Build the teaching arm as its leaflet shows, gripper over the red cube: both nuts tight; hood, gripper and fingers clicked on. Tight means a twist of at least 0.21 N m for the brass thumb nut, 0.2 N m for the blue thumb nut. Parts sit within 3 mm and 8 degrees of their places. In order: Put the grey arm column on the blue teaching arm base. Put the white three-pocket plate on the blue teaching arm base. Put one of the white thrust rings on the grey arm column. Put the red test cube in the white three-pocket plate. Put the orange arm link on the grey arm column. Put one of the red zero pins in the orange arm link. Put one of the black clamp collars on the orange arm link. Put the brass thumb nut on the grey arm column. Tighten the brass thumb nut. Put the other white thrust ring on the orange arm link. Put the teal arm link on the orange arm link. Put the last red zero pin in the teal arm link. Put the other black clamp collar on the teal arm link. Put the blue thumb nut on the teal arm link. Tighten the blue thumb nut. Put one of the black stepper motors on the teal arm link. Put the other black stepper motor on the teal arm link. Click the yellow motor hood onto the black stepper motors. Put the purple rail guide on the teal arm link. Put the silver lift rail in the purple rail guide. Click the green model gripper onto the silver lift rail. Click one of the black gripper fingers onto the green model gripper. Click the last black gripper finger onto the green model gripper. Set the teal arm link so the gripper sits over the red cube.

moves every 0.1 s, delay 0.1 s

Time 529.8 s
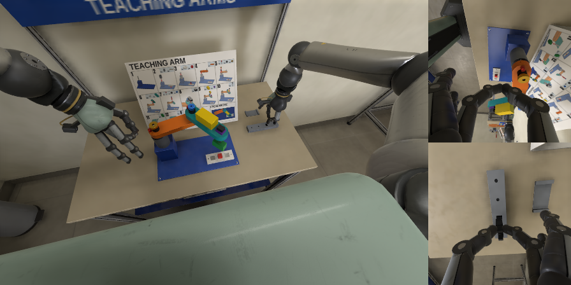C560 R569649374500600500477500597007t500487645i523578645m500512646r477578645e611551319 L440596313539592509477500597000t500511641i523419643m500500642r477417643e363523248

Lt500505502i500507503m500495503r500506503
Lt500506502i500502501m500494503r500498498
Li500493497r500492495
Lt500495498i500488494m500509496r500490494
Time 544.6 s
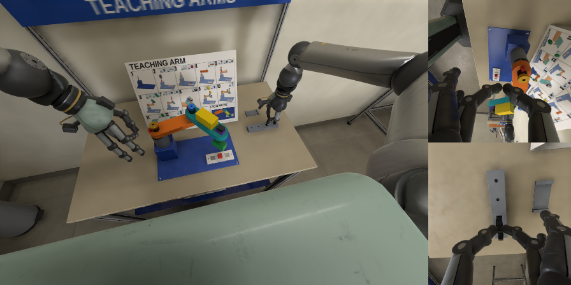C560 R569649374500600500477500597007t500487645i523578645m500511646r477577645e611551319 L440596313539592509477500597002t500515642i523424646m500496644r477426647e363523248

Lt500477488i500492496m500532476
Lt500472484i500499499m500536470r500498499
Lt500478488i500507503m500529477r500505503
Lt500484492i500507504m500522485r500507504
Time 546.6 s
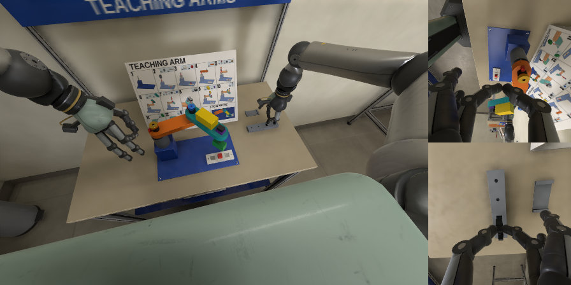C560 R569649374500600500477500597007t500487645i523578645m500511646r477577645e611551319 L440596313539592509477500597000t500515642i523426647m500497644r477427647e363523248

Lt500483493i500488494m500524485r500488494
Lt500472485i500495497m500537471r500495497
Lt500476487i500504502m500530475r500504502
Lt500484492i500507504m500523484r500507504
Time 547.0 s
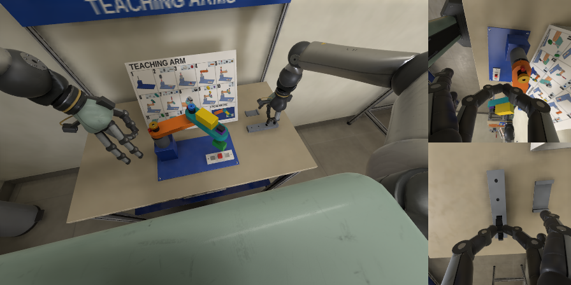C560 R569649374500600500477500597007t500487645i523578645m500511646r477577645e611551319 L440596313539592509477500597000t500512641i523415641m500500642r477415641e363523248

Lt500491495i500507503m500515491r500507503
Lt500497498i500507503m500506497r500507503
Lt500503501i500507503m500497502r500507503
Lt500505501i500503501m500494503r500504502
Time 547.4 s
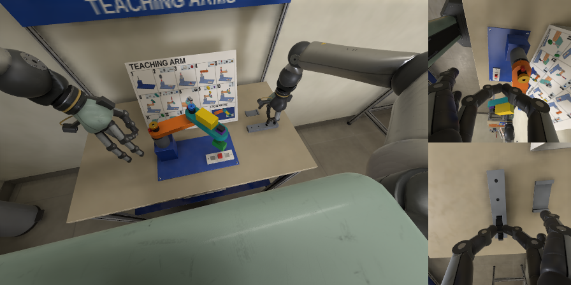C560 R569649374500600500477500597007t500487645i523578645m500511646r477577645e611551319 L440596313539592509477500597000t500512641i523423645m500500642r477423645e363523248

Lt500505502i500495498m500494503r500495498
Lt500495498i500488494m500508496r500488495
Lt500482492m500526483r500488494
Lt500472484i500495498m500538469r500495498
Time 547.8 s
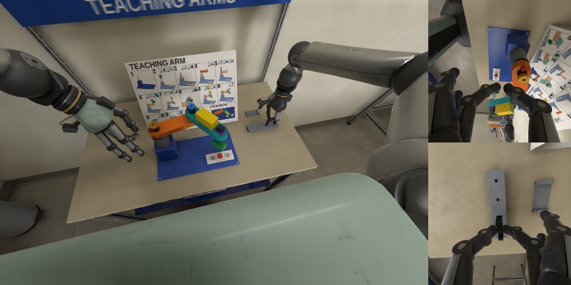C560 R569649374500600500477500597007t500487645i523578645m500511646r477577645e611551319 L440596313539592509477500597002t500516642i523421644m500496645r477421645e363523248

Lt500477487i500504502m500530475r500503501
Lt500484491i500507504m500523483r500507504
Lt500491495i500507504m500515490r500507504
Lt500497499i500507503m500506497r500507503
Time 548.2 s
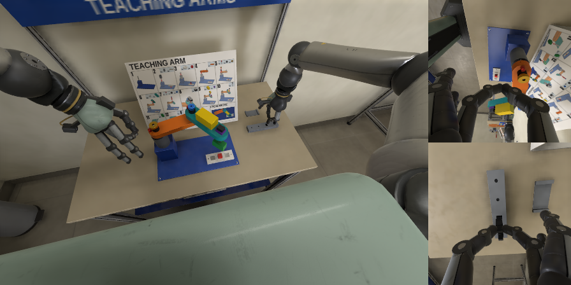C560 R569649374500600500477500597007t500487645i523578645m500511646r477577645e611551319 L440596313539592509477500597000t500511641i523419644m500500642r477418643e363523248

Lt500504501i500507503m500497501r500507503
Lt500506502i500501500m500494503r500501500
Li500494497r500495497
Lt500502501i500489495m500498502r500490495
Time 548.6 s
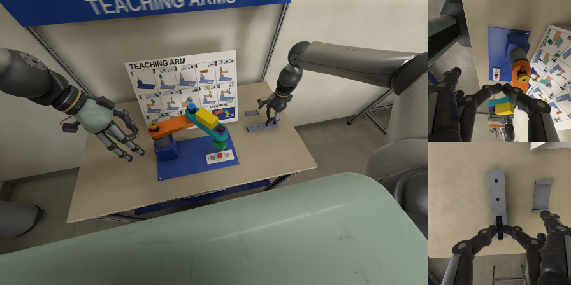C560 R569649374500600500477500597007t500487645i523578645m500511646r477577645e611551319 L440596313539592509477500597000t500514642i523426647m500497644r477425647e363523248

Lt500490497i500488494m500514493r500488494
Lt500478490i500493496m500531479r500492496
Lt500472484i500500499m500537469r500499499
Lt500478488i500505503m500530477r500506503
